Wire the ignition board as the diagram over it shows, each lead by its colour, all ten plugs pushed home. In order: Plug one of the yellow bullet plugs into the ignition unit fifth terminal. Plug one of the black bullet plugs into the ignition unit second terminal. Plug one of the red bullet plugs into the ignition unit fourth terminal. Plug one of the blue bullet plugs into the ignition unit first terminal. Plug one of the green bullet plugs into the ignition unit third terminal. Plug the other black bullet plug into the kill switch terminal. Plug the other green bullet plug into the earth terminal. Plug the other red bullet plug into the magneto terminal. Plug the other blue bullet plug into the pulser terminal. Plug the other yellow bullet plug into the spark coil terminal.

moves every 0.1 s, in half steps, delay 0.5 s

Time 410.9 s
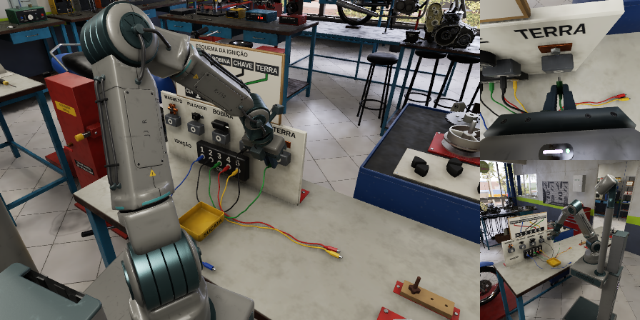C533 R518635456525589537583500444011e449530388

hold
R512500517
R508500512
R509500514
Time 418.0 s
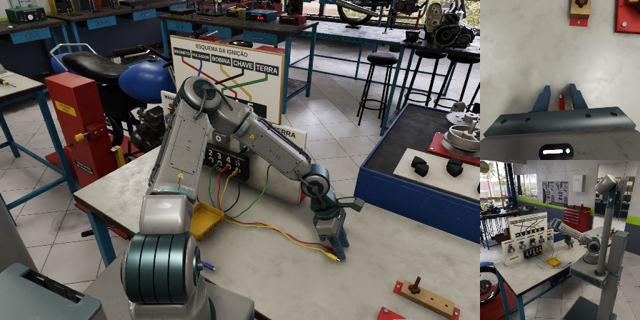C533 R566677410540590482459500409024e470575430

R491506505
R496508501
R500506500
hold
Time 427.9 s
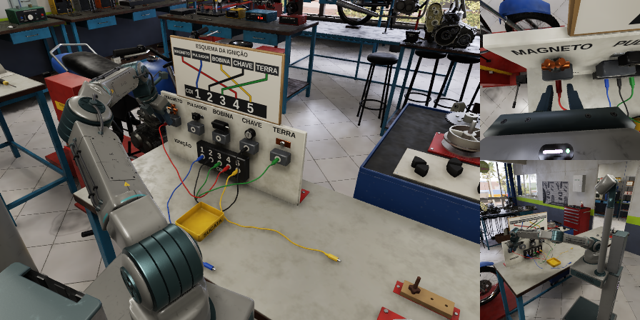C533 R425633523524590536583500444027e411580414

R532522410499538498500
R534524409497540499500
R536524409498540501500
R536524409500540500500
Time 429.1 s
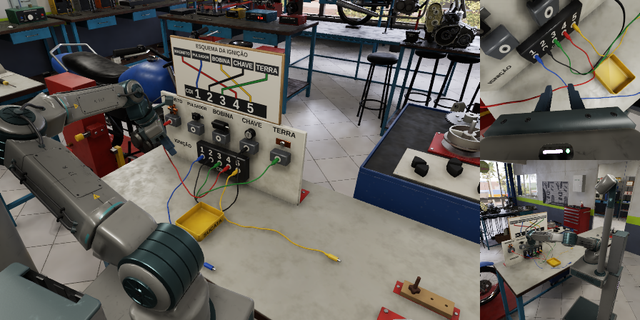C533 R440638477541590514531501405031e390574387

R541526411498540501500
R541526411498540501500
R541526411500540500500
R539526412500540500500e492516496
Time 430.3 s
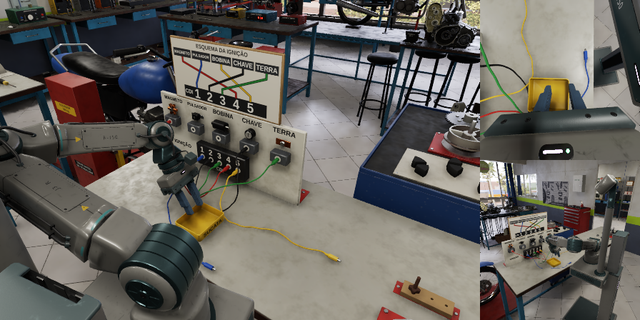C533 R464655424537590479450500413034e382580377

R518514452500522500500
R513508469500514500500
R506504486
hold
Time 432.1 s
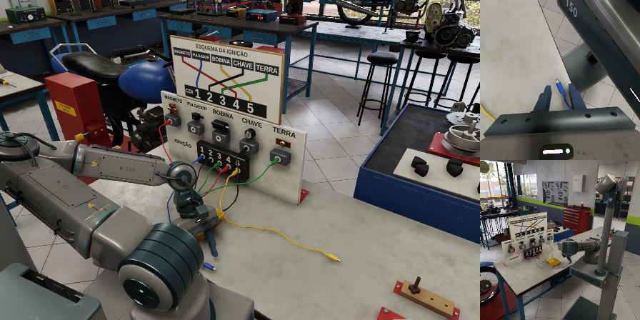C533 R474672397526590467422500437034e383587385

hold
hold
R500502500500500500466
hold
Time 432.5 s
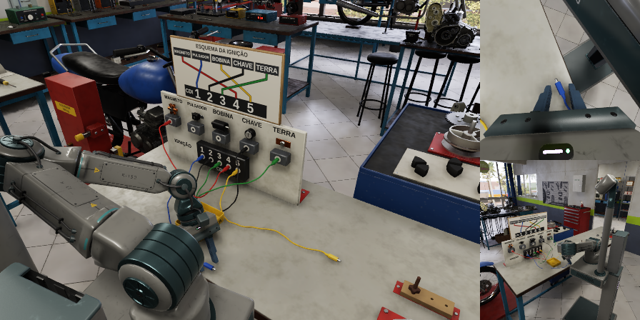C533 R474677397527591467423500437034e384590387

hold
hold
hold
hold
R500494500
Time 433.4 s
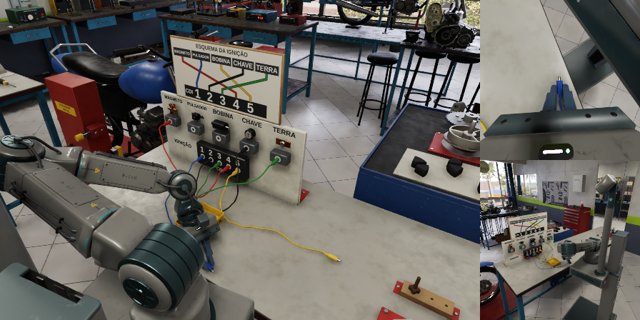C533 R474678397527591467423499437011e384590387

R493416532500476500500
R490412541500470500500
R488412548500464500500e496460449
R487414552499460498500
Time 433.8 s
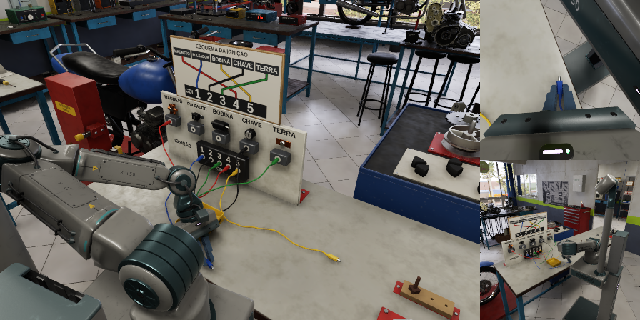C533 R474671398527590467425499434011e383587384

R487416557499460498500
R485418557500460500500
R485420559500460500500
R483424560500460500500
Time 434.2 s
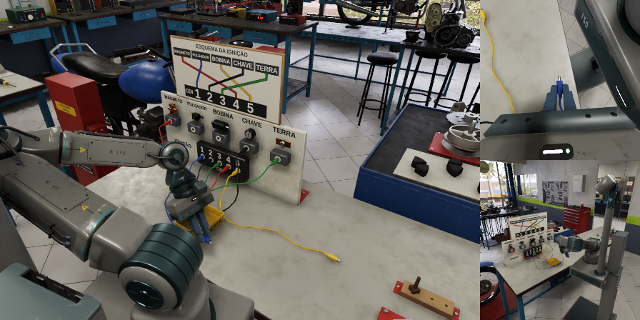C533 R472654405533591474439499421011e382577374

R483432564500460500500
R480448574500458500500
R476466581500458500500
R472484591500460500500
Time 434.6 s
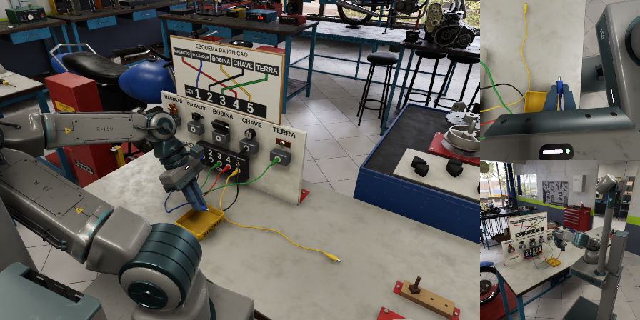C533 R469639415539591483460499408011e383571368

R470494598502460499500
R469500600502460499500e515494533
R469500600500458500500e516496537
R469500600500458500500
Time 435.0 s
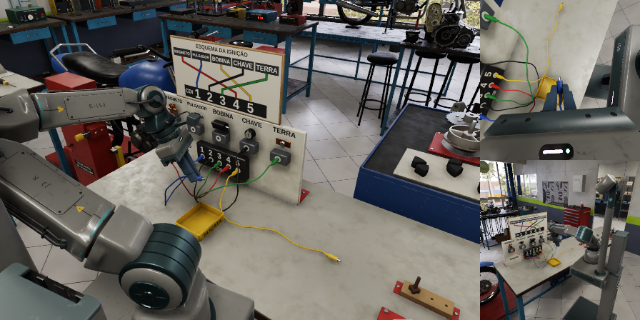C533 R465626431542590496492499400011e388561364

R469500600501460502500
R467502599503460501500
R467504599503460501500
R466510597500458500500
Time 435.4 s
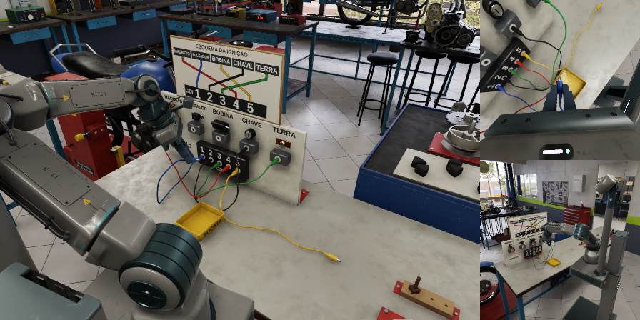C533 R459625448543590506516499401011e390560369

R469516594500458500500
R470526591500460500500e523512552
R472532589503460501500e523516553
R478534583501464502500
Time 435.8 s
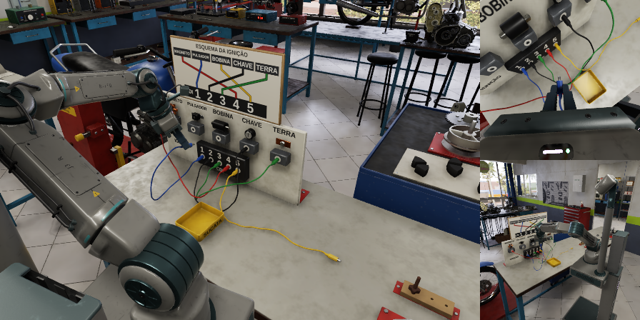C533 R452625471538590519546500411011e396558380

R490530573501468502500
R504522558500476500500
R510514543502482499500
R511508528502488499500
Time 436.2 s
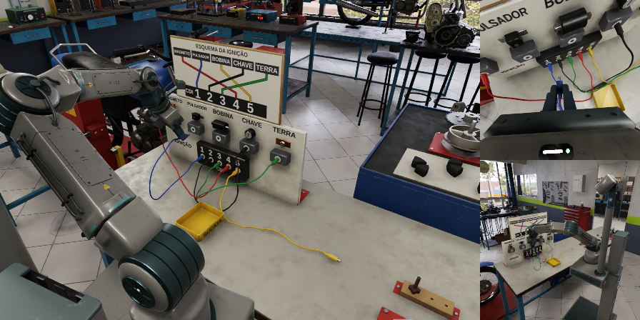C533 R446629487532590528567499426011e400559387

R509502516500492500500
R506500506
R501500502
hold
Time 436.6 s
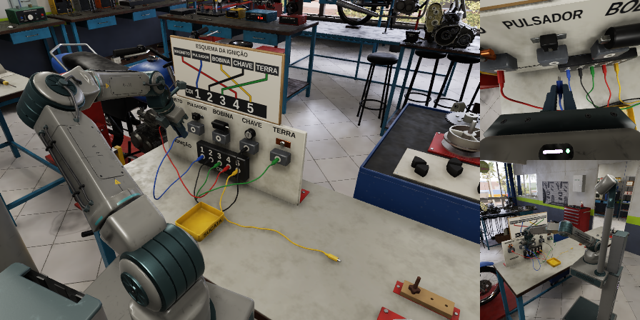C533 R445634501526591534580499441011e406562398

hold
hold
R503500501
R505500509
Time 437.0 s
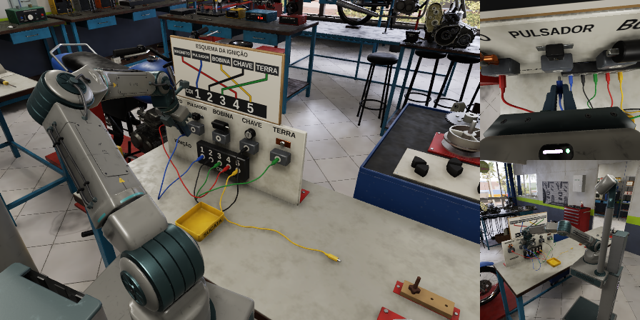C533 R446635504524590535583499445011e409562401

R510500518
R514500523
R516500522
R516500522
R516500522
hold
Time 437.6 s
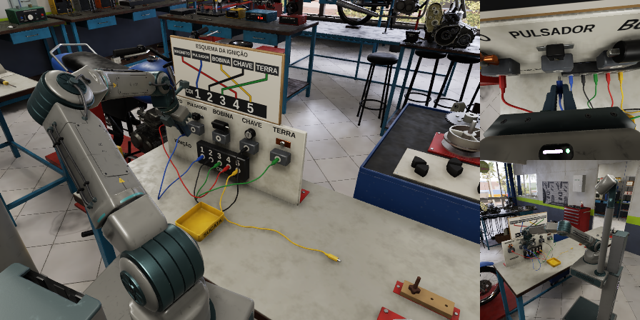C533 R446635505524590535583499445011e409562402

hold
R509500516
R512500517
hold
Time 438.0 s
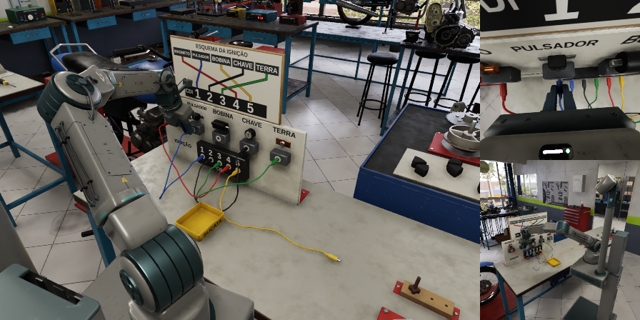C533 R448635508524591534583499445011e412564405

R512500519
hold
hold
R509502510
R504502501
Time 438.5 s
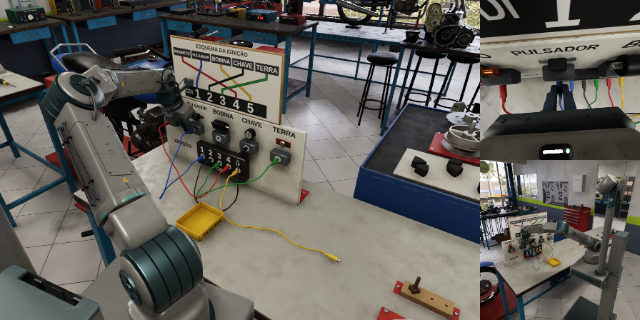C533 R448635508523591533583499445011e413564406

R503500497
R500500494
R500500494
hold
R500500494
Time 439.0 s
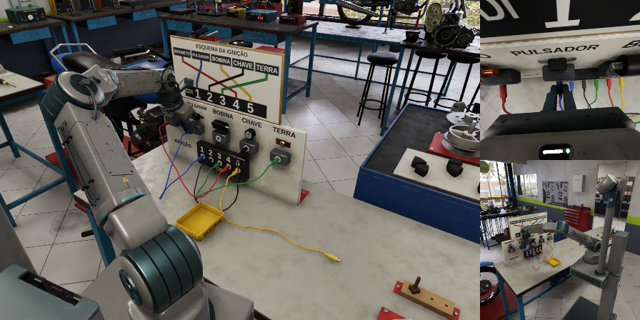C533 R448635508523591534583499445011e413564406

hold
hold
R501500496498500501513
R501500497
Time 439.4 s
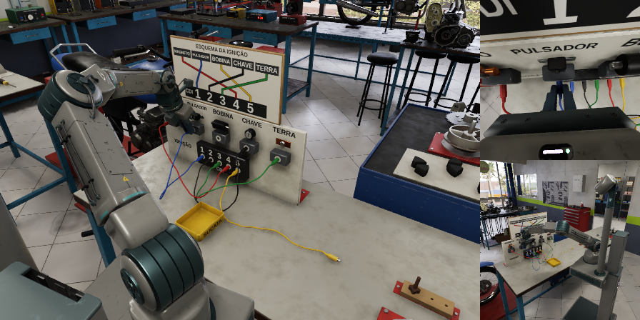C533 R448635508524590536583500445011e412563405

hold
hold
R502500499
hold
hold
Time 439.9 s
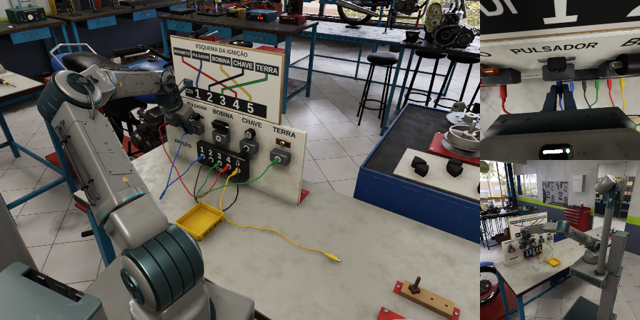C533 R448635508524590536583500445024e412563405

hold
hold
R499492498
R498482492500502500500
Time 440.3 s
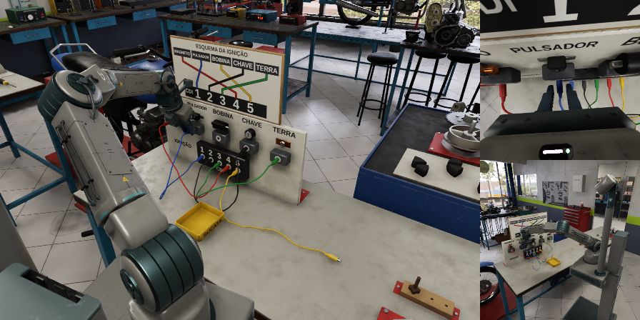C533 R448635508524591535583500445024e412563405

R495470478500504500500
R497464463500506500500
R504464440500512500500
R512470420500518500503
R523482400500524500500e469470428
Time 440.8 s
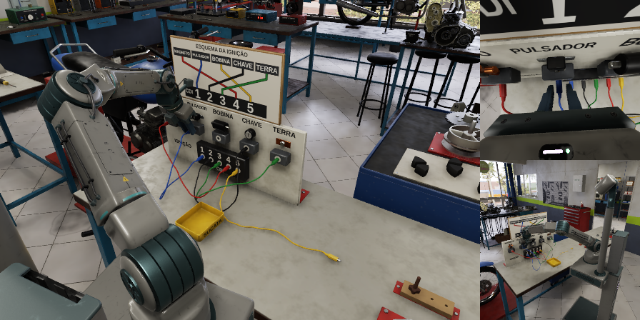C533 R448634508524591535583500445024e412563405

R527492388500528500500e465474425
R532496383500530500500e467478422
R532496383500532500500
R537498385500532500500
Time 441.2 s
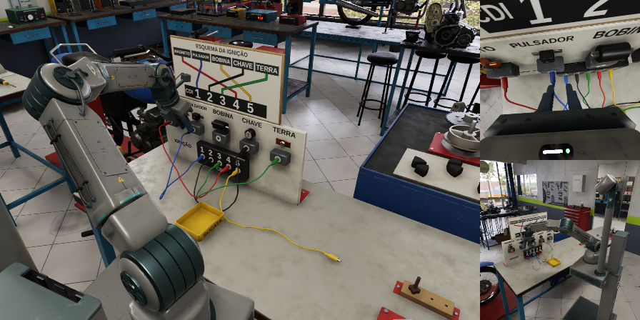C533 R448628499526590534580500440025e410558398

R543498392499532498500
R558498400499532498500
R572498410497532499500
R585498418498530501500
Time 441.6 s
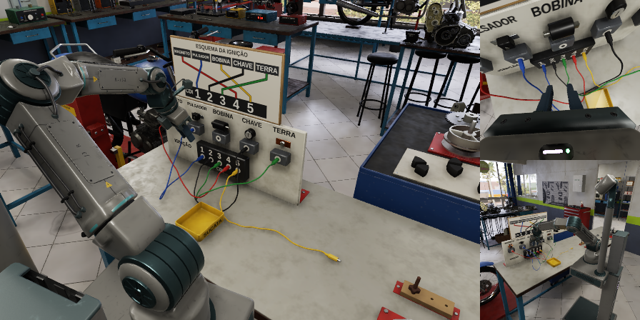C533 R454626477531590529567500426027e404552383

R594500426500530500500e508494506
R599500428500532500500
R600500430499532498500
R600500432499532498500
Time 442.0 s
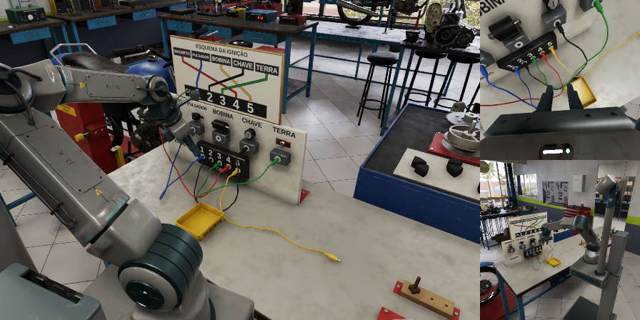C533 R463625456537590522550500413027e400549370

R600500430499530498500
R598500431500530500500
R598500431500530500500
R599500430500532500500
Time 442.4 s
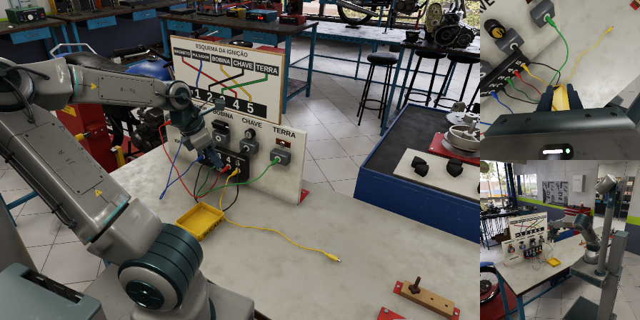C533 R482625441541590513530501405027e402547370

R598502433499530498500
R594512439499530498500
R590524446500530500500
R586544460500532500500
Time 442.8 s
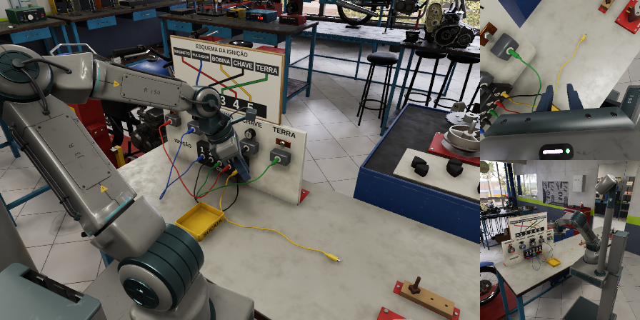C533 R502625427543590504509501400027e408544376

R582562474500530500500e579524590
R577578484497530499500e584540597
R575584486499530498500e589546593
R576586488499530498500e594552585
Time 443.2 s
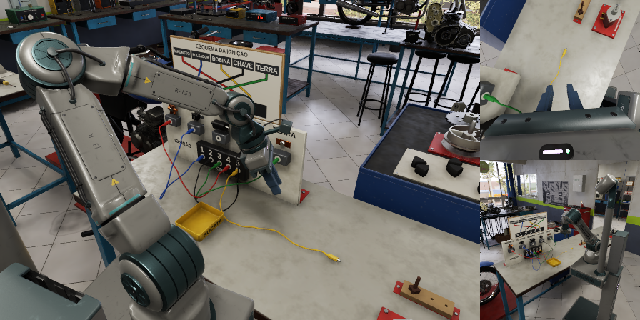C533 R522627414543590495488501401027e419542386

R574586487502530499500e595560579
R567580491502528499500e586562567
R558568492502524499500
R542550493500516500500
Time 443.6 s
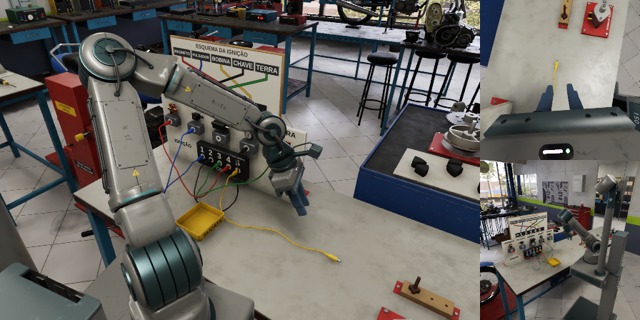C533 R538640409541590485467500406027e435545403

R528530495500510500500
R512514498
hold
hold
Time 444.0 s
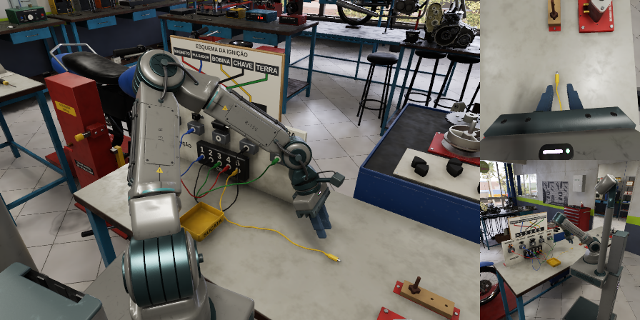C533 R553657407537590478448500415027e454557420

hold
hold
R500512500
R502524499
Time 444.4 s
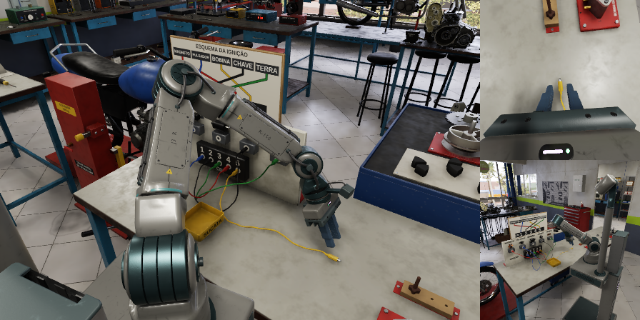C533 R558663406536590475442500418027e462564425

R504542501
R504550501
R502548499
R500540500
R500530500
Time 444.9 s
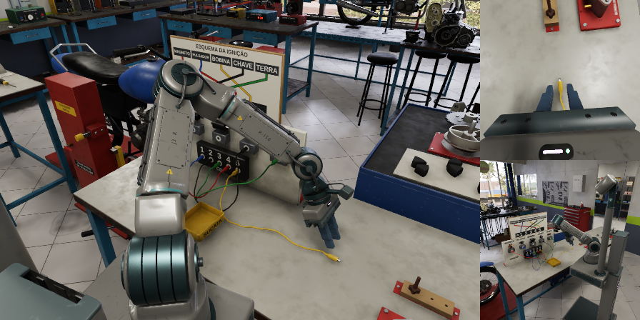C533 R557664406536590475443500418027e463564425

R501522502
R502514499
R500508500
hold
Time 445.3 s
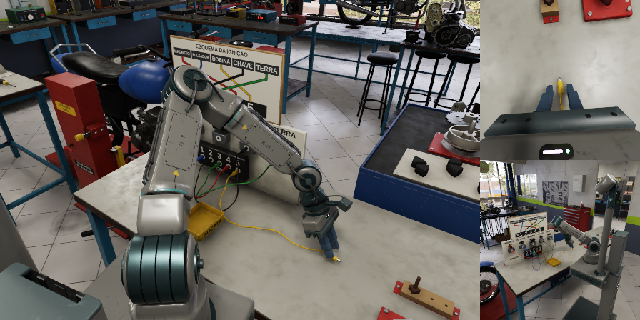C533 R558674406536590475443500418027e467568427

R500506500
hold
hold
R499504498500500500473
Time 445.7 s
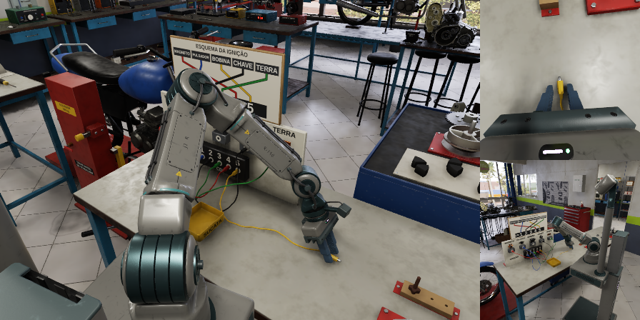C533 R558677406536590475443500418027e469570428

R499502498
hold
hold
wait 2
R500494500
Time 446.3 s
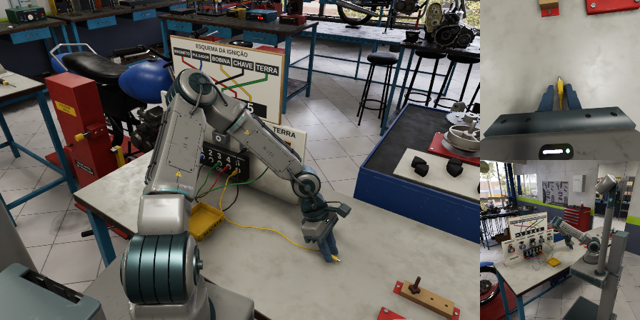C533 R558677406536590475443500418011e469570428

R499484503
R496462506500496500500e477486493
R490442507500492500500
R480422517500486500500
R470410524500478500500
R461404536500472500500
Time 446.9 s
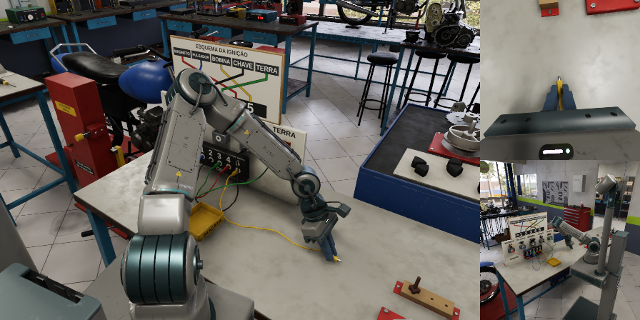C533 R558677406536590475443500418011e469570428

R453404542500466500500
R448404546500464500500
R444406547500464500500
R444408549498464501500e428458433
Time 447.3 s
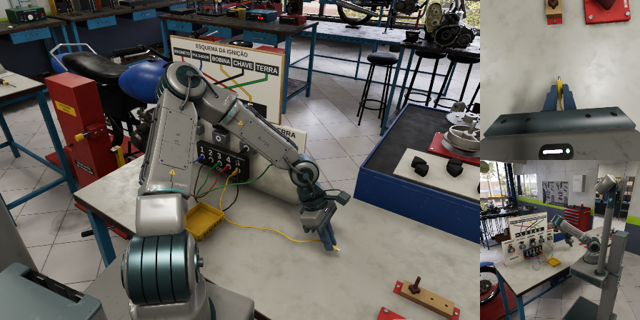C533 R556667408537590477447500415011e462564425

R443414552498462501500e434464433
R436428556500462500500
R429446560500462500500
R419468568500462500500
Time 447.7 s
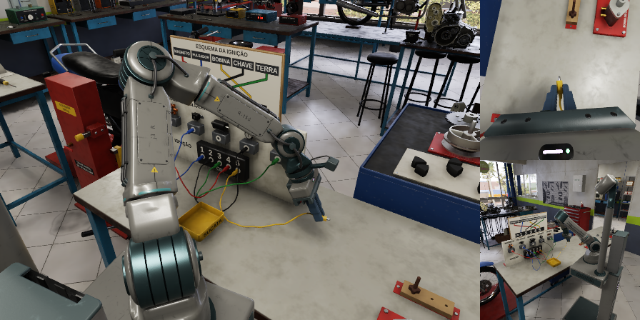C533 R546645417542590488470501404011e444547409

R412486574500462500500
R407496578500462500500
R407500578500462500500
R405500579500462500500
